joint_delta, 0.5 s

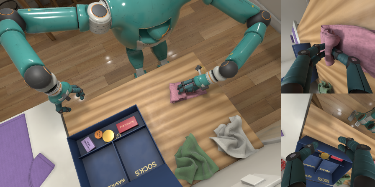R joints 101 121 -68 115 111 -90 -105, 370 -461 189, -1 1 -100, -58 82 1, 52, tips 0 -35 145, 12 34 147, -12 34 147. L joints 76 60 -54 108 -71 56 126, 441 25 41, -16 -74 -66, 16 64 -75, 7, tips 0 14 146, 12 -11 147, -12 -9 148. Torso joints 386. Base. Camera 719 -216 852, -39 5 -92, 34 94 -9

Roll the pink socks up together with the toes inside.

Rt500500500i500500500m500500500 L531503479513463514551514t500505500i500493500m500490498
